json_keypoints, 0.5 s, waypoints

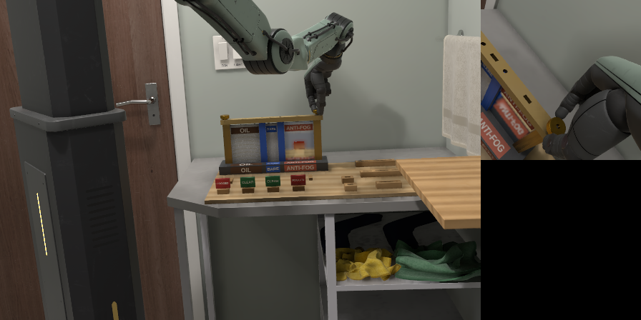R 733 341 199, 1 0 -100, 33 94 0, 15, tips 21 32 149, 21 79 150, 8 54 84, -13 50 75. Base. Camera -390 -937 444, 53 82 -23, 83 -56 -7
{"arm": {"points": [732.3, 341.9, 318.8, 727.5, 324.7, 198.8, 739.3, 357.9, 198.8], "thumb": [21.4, 32.0, 148.9], "index": [20.7, 78.8, 150.2], "middle": [8.2, 53.6, 84.2], "ring": [-13.5, 50.4, 75.0]}, "base": [0.0, 0.0, 0.000]}

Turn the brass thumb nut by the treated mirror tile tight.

{"arm": {"points": [732.6, 341.9, 318.9, 730.4, 331.9, 198.9, 737.1, 350.7, 198.9], "thumb": [6.1, 46.2, 148.1], "index": [36.1, 65.4, 148.9], "middle": [8.1, 53.6, 83.5], "ring": [-13.5, 50.4, 75.1]}}
